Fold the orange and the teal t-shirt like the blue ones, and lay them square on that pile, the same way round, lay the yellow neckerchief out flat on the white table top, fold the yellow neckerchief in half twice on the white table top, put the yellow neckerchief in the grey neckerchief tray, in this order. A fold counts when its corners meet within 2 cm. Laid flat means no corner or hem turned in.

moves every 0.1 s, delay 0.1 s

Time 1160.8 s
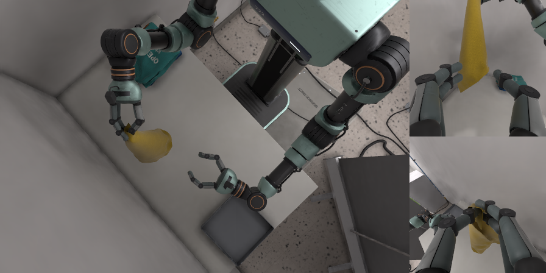C584 R451697273498545410401513508000t500498644i512504648m488504646e498727359 L496751252414491550550500587055t500537646i512465647m488465646e601735276

R502501497500494513500
R502501497500494513500
R502500497500494513500
R502500497500494513500
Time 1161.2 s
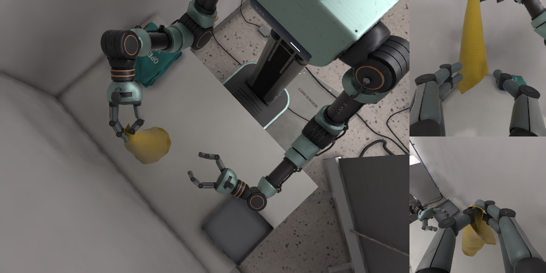C584 R450697273498544410400495499000t500498644i512503647m488504646e498726358 L496751252414491550550500587055t500537646i512465647m488465646e601735276

R502501497500494513500
R502502497501494513500
R502501496501494513500
R502500496500494513500
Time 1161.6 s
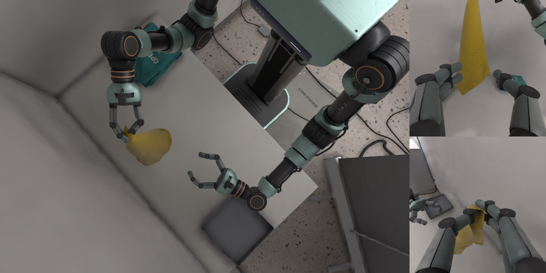C584 R450697272498544410403477491000t500498644i512503648m488505646e499726358 L496751252414491550550500587055t500537646i512465647m488465646e601735276

R502500497500495512500
R503501498500495511500
R503501498500496509500
R503501498500497506500
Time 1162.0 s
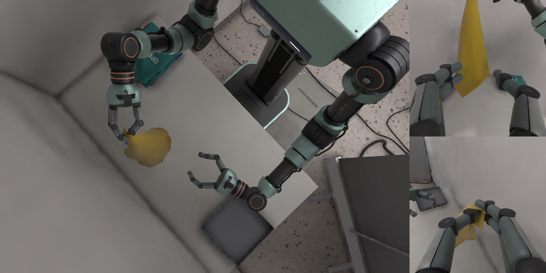C584 R450697271497544410410461484000t500498644i512503647m488505646e499726357 L496751252414491550550500587055t500537646i512465647m488465646e601735276

R502501498500499504500t500525483
hold
hold
R503500499
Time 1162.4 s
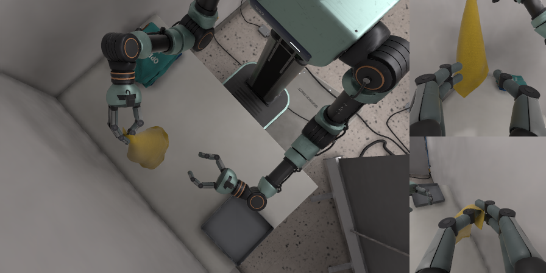C584 R450697271497544410413455482000t500499644i512503647m488505646e499726357 L496751252414491550550500587055t500537646i512465647m488465646e601735276

hold
hold
hold
hold
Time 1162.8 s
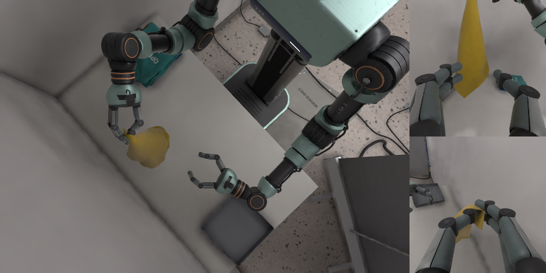C584 R450697271497544410412455482000t500498644i512503647m488505646e499726357 L496751252414491550550500587055t500537646i512465647m488465646e601735276

hold
hold
hold
hold
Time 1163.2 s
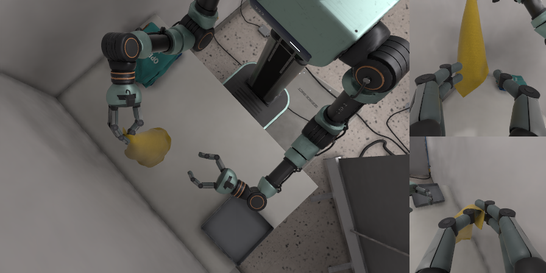C584 R450697271497544410412455482000t500498644i512503647m488505646e499726357 L496751252414491550550500587055t500537646i512465647m488465646e601735276

hold
hold
hold
hold
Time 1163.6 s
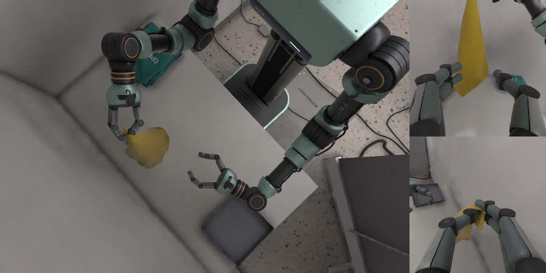C584 R450697271497544410412455482000t500498644i512503647m488505646e499726357 L496751252414491550550500587055t500537646i512465647m488465646e601735276

hold
hold
hold
hold
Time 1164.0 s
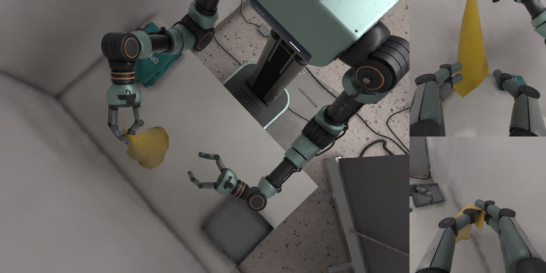C584 R450697271497544410412455482000t500498644i512503647m488505646e499726357 L496751252414491550550500587055t500537646i512465647m488465646e601735276

hold
hold
hold
hold
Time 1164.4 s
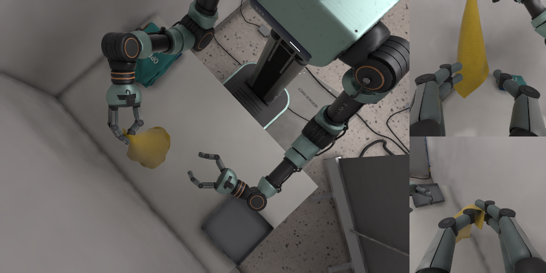C584 R450697271497544410412455482000t500498644i512503647m488505646e499726357 L496751252414491550550500587055t500537646i512465647m488465646e601735276

hold
hold
hold
hold
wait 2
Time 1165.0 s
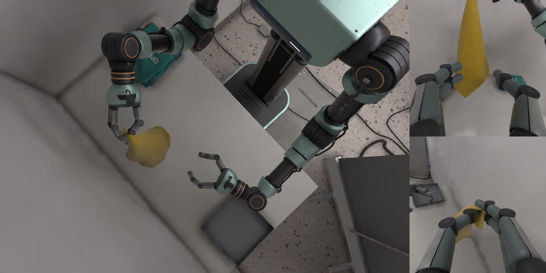C584 R450697271497544410412455482000t500498644i512503647m488505646e499726357 L496751252414491550550500587055t500537646i512465647m488465646e601735276

hold
hold
hold
hold
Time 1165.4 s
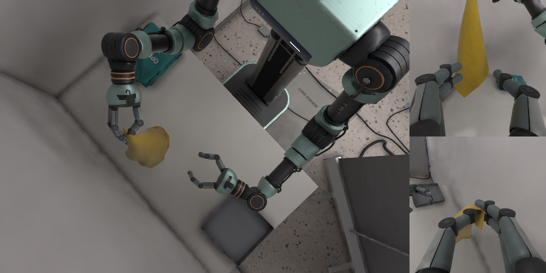C584 R450697271497544410412455482000t500498644i512503647m488505646e499726357 L496751252414491550550500587055t500537646i512465647m488465646e601735276

hold
hold
hold
hold
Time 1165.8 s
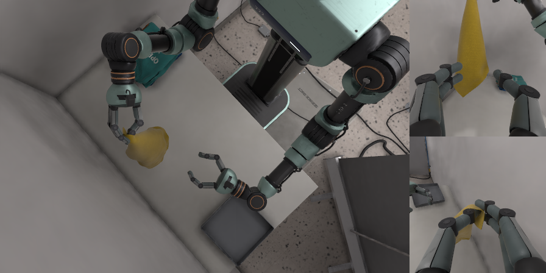C584 R450697271497544410412455482000t500498644i512503647m488505646e499726357 L496751252414491550550500587055t500537646i512465647m488465646e601735276

hold
hold
hold
hold
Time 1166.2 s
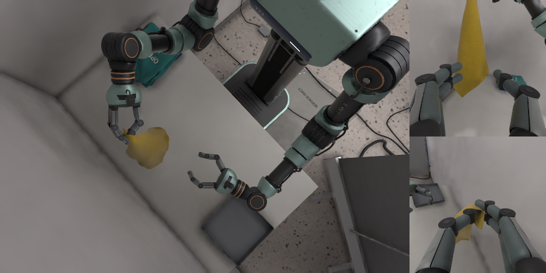C584 R450697271497544410412455482000t500498644i512503647m488505646e499726357 L496751252414491550550500587055t500537646i512465647m488465646e601735276

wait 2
R503501498500499501500
R504500499 L502502500
R504500500500498500500 L503503500
R506499500499497500500 L504504501500501500500
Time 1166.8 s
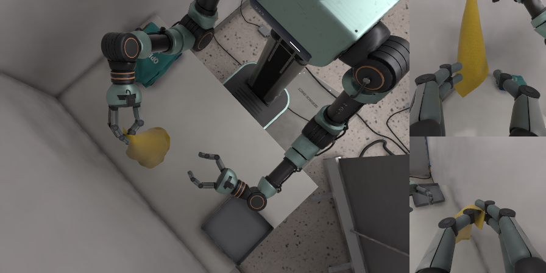C584 R450697271497544410413455481000t500499644i512503647m488505646e499726357 L496751252414491550550500587055t500537646i512465647m488465646e601735276

R507498501499495500500 L505504501500502500500
R509496502498493499500 L507505502500502500500
R510495502498491499500 L508507502500502500500
R512495503498490499500 L509509503500503500500
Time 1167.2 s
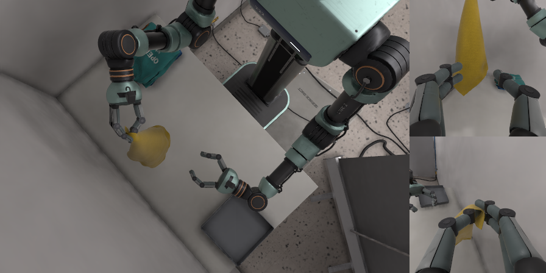C584 R452696272505542409414456475000t500499644i512503647m488505646e497726359 L498752253415491552552500585055t500537646i512465647m488465646e601735276

R513494503497489499500 L509509503500504500500
R513494503497489499500 L510509504500504500500
R513494503497489499500 L510509504500503500500
R514494504497489499500 L510509504499503499500
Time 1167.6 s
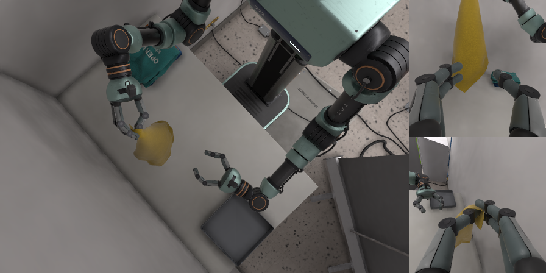C584 R457693274519538410418456464000t500499644i512503647m488505647e492725362 L502756254417491556556500583055t500537646i512465647m488465646e601734276

R514494504497489499500 L510509503499504499500
R513494503497489499500 L509509503500504500500
R513494502497488499500 L509509503500503500500
R513494502497488499500i500477486 L509508503500503500500
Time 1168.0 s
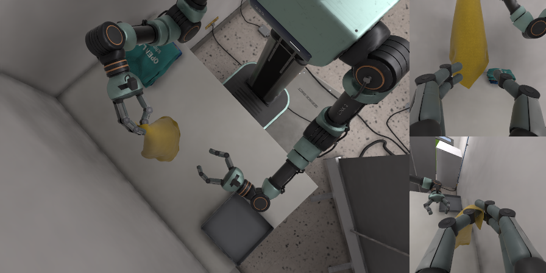C584 R462690276533534412423456454000t500499644i512503647m488505647e489724363 L505759256420492560560500580055t500537646i512465647m488465646e602734275

R513494503497489499500 L510508503500504500500
R513494503497489499500 L509509503500504500500
R513494503497489499500 L509509504499503500500
R513494503497488498500 L509509504499503500500
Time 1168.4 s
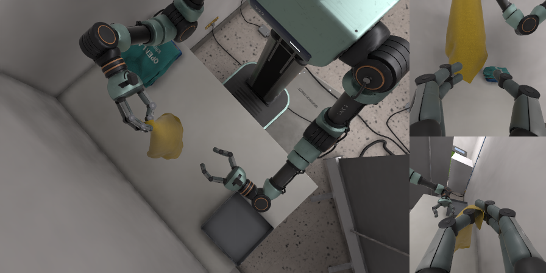C584 R466687278548530417431455444000t500499644i512503647m488506647e486722363 L508762258423493563563500577055t500537646i512465647m488465646e602734274

R513494503497489498500 L510509503500503499500
R514494503497489499500 L510509503500504499500
R514495502497489499500 L509509503500504500500
R513494502497489499500 L509509503500503500500
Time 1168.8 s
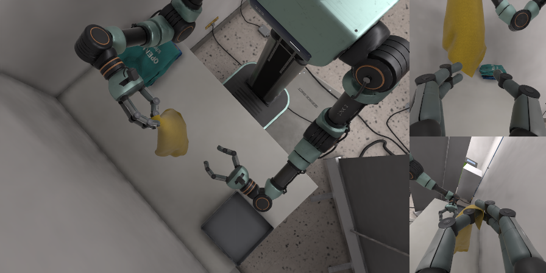C584 R471684280560525424439454436000t500499644i512503647m488506647e484720362 L512765259426494567567500574055t500537646i512465647m488465646e602734274

R513494503497489499500 L509509503500503500500
R513495503498489499500 L509509503499503500500
R512495503498490499500 L508508503499503500500
R510496502498492499500 L507507502500503499500
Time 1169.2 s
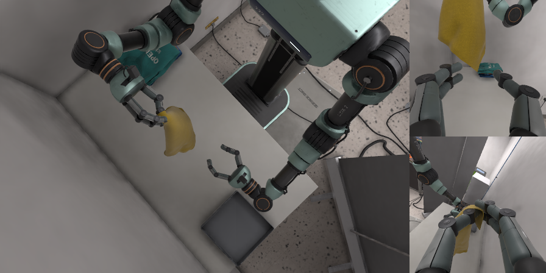C584 R476681281572521434449452429000t500499644i512503647m488506647e483718359 L515768261429494570570500572055t500537646i512465647m488465646e601733273

R509497501498494499500 L506506501
R507498500499495500500 L504504501500502500500
L503504501
R503500500 L502502500
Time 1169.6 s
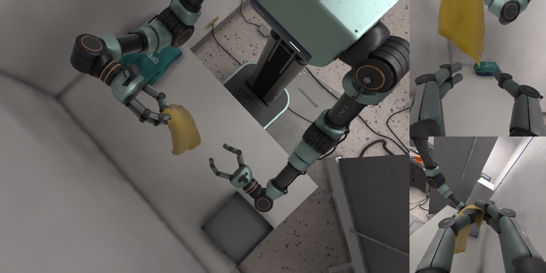C584 R478680282577519439454451426000t500499644i512503647m488506647e483717356 L517769262431494572572500570055t500537646i512465647m488465646e601733272

R503501500
hold
hold
hold
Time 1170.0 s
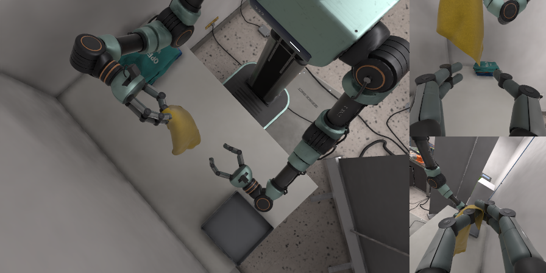C584 R478679282577520439454451426000t500499644i512503647m488506647e483716356 L517769262431494572572500569055t500537646i512465647m488465646e601733272

hold
hold
hold
hold
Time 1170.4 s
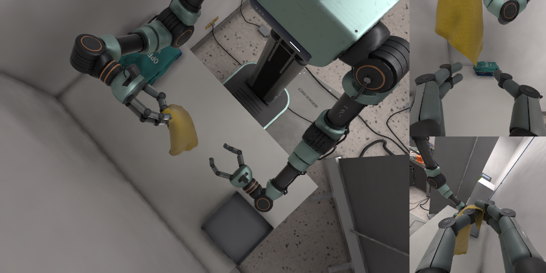C584 R478680282577520439454451426000t500499644i512503647m488506647e483716356 L517769262431494572572500569055t500537646i512465647m488465646e601733272

hold
hold
hold
hold
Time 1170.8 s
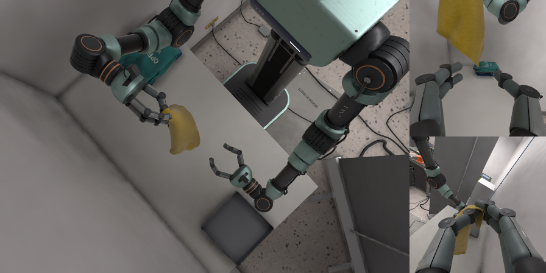C584 R478679282577520439454451426000t500499644i512503647m488506647e483716356 L517769262431494572572500569055t500537646i512465647m488465646e601733272

hold
hold
hold
hold
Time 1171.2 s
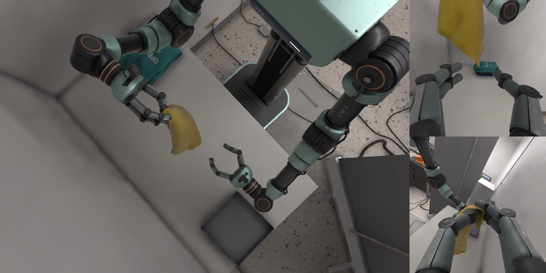C584 R478679282577520439454451426000t500499644i512503647m488506647e483716356 L517769262431494572572500569055t500537646i512465647m488465646e601733272

hold
hold
hold
hold
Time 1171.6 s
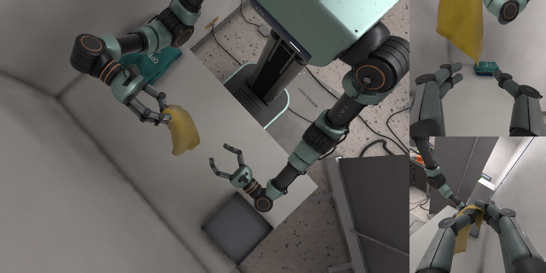C584 R478679282577520439454451426000t500499644i512503647m488506647e483716356 L517769262431494572572500569055t500537646i512465647m488465646e601733272

hold
hold
hold
hold
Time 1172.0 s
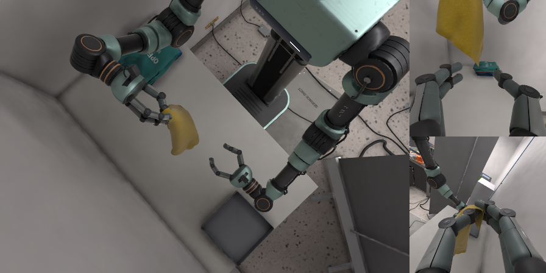C584 R478679282577520439454451426000t500499644i512503647m488506647e483716356 L517769262431494572572500569055t500537646i512465647m488465646e601733272

hold
hold
hold
hold
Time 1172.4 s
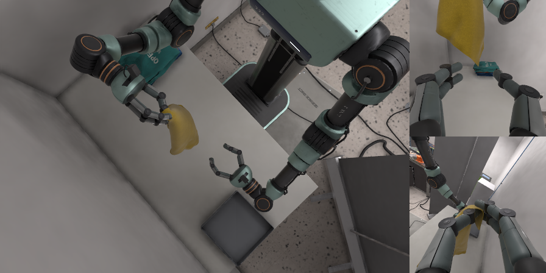C584 R478679282577520439454451426000t500499644i512503647m488506647e483716356 L517769262431494572572500569055t500537646i512465647m488465646e601733272

hold
hold
hold
hold
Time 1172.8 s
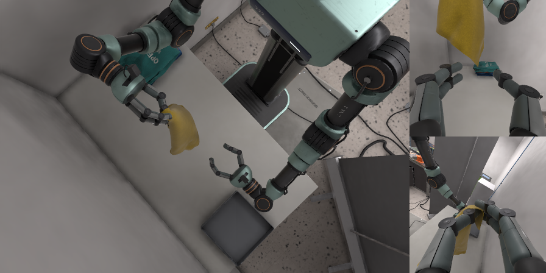C584 R478679282577520439454451426000t500499644i512503647m488506647e483716356 L517769262431494572572500569055t500537646i512465647m488465646e601733272

hold
hold
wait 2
L500503500t500495500i500505500m500505500
L498503501t500491500i500508500m500508500
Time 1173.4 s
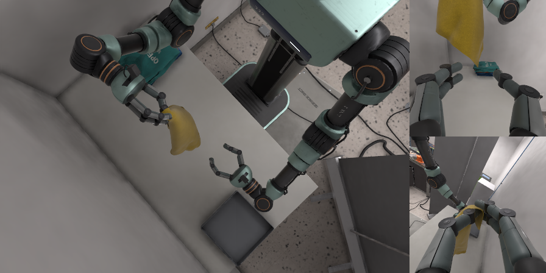C584 R478679282577520439454451426000t500499644i512503647m488506647e483716356 L517769262431494572572500569055t500537646i512465647m488465646e601733272

L494504502500501501500t500492498i500506499m500506499
L491505503501502501500t500497500i500502500m500502500
L488506505501502501500t500495500i500505500m500504500
L486506507501503500500
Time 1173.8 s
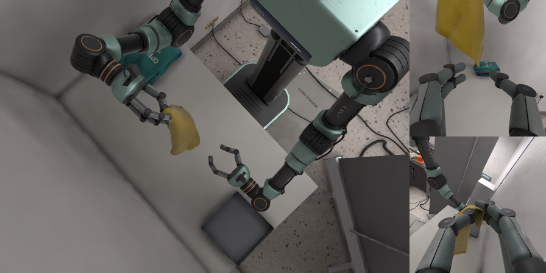C584 R478679282577520439454451426000t500499644i512503647m488506647e483716356 L514770263431493573573500569041t500529645i512471646m488471646e597732271

L486505508501503501500m500504500
L487504508501503501500t500496499i500503500m500503500
L488504509501503501500t500485495i500511497m500511497
L489503510501503501500t500497500i500502500m500502500
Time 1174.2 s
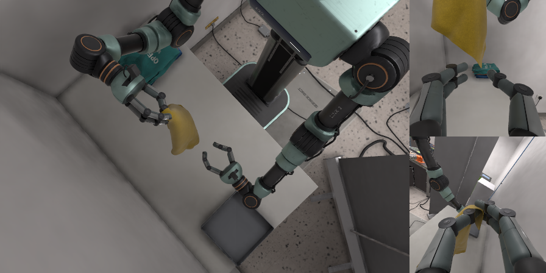C584 R478680282577520439454451426000t500499644i512503647m488506647e483716356 L508772266434491575575500566034t500525645i512475646m488474646e589730270

L490501511501503501500t500503501i500499500
L490500512501503501500
L490499512502502502500i500497501
L490498511502502502500
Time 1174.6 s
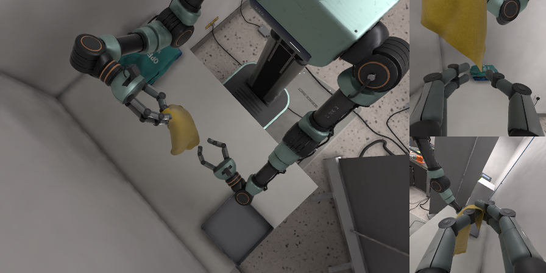C584 R478679282577520439454451426000t500499644i512503647m488506647e483716356 L504771271438489577578500563029t500523645i512477646m488477646e582728270

L491495511502502501500
L492493510501502501500
L495492508
L497491505
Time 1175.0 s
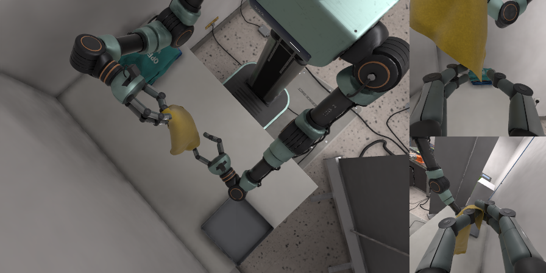C584 R478680282577520439454451426000t500499644i512503647m488506647e483716356 L499769276440486579580500561032t500525645i512476647m488477646e580728272

L499493503
L500496502
hold
hold
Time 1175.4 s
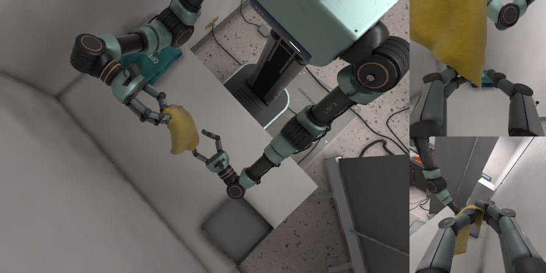C584 R478679282577520439454451426000t500499644i512503647m488506647e483716356 L498766278440486579580500560032t500525645i512476647m488477646e582731276

L501501499
hold
hold
hold
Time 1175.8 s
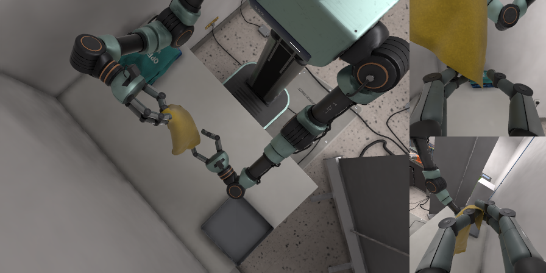C584 R478679282577520439454451426000t500499644i512503647m488506647e483716356 L498765277440486579580500560032t500525645i512476647m488477646e582731276

hold
hold
hold
hold
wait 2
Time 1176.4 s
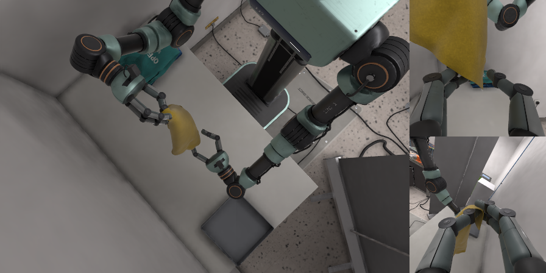C584 R478679282577520439454451426000t500499644i512503647m488506647e483716356 L498765277440486579580500560032t500525645i512476647m488477646e582731276

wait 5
Lt500495500i500505500m500504500
hold
Li500505500
Lt500495500i500505500m500504500
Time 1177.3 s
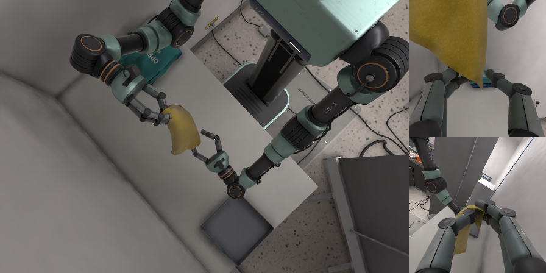C584 R478679282577520439454451426000t500499644i512503647m488506647e483716356 L498765277440486579580500560026t500522645i512479647m488479646e582731276

Lt500496500i500505500m500504500
Lt500496500i500505500
Lt500496500i500505500m500504500
Lt500496500i500505500m500504500
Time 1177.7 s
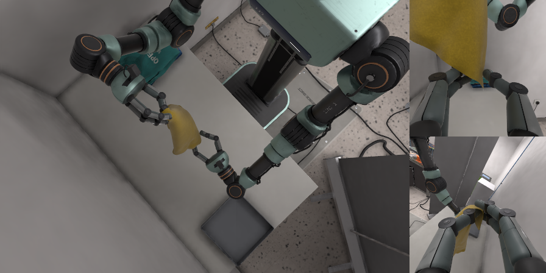C584 R478679282577520439454451426000t500499644i512503647m488506647e483716356 L498765277440486579580500560017t500517645i512484647m488483646e582731276

Lt500496500i500505500
Lt500496500i500505500m500504500
Lt500496500i500506499m500504500
Lt500496500i500506499m500504500
